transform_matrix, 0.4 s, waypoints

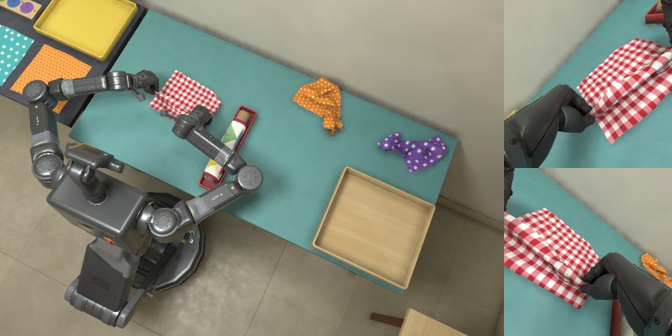R 507 -93 52, 0 5 -100, 100 -4 -1, 0, tips 15 38 126, 22 50 126, 4 48 126, -13 47 122, -28 49 109. L 549 137 52, -2 -5 -100, -95 32 1, 0, tips 15 -41 125, 22 -51 126, 4 -47 125, -12 -47 121, -28 -49 109. Base. Camera -3 -558 1626, 26 11 -96, 42 -91 1
right matrix: 0.039 0.999 -0.003 0.507 0.998 -0.039 0.049 -0.093 0.049 -0.005 -0.999 0.052; gripper: 0.000; thumb: 0.015 0.038 0.126; index: 0.022 0.050 0.126; middle: 0.004 0.048 0.126; ring: -0.013 0.047 0.122; little: -0.028 0.049 0.109
left matrix: -0.319 -0.948 -0.023 0.549 -0.946 0.320 -0.048 0.137 0.053 0.007 -0.999 0.052; gripper: 0.000; thumb: 0.015 -0.041 0.125; index: 0.022 -0.051 0.126; middle: 0.004 -0.047 0.125; ring: -0.012 -0.047 0.121; little: -0.028 -0.049 0.109
base: 0.000 0.000 0.000

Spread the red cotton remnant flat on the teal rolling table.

right matrix: 0.041 0.999 -0.036 0.524 0.998 -0.039 0.054 -0.097 0.053 -0.038 -0.998 0.033; thumb: 0.016 0.056 0.120; index: 0.020 0.040 0.122; middle: 0.004 0.044 0.124
left matrix: -0.317 -0.947 -0.053 0.566 -0.947 0.319 -0.034 0.133 0.049 0.039 -0.998 0.032; thumb: 0.016 -0.053 0.121; index: 0.021 -0.043 0.123; middle: 0.005 -0.044 0.124; ring: -0.012 -0.046 0.121
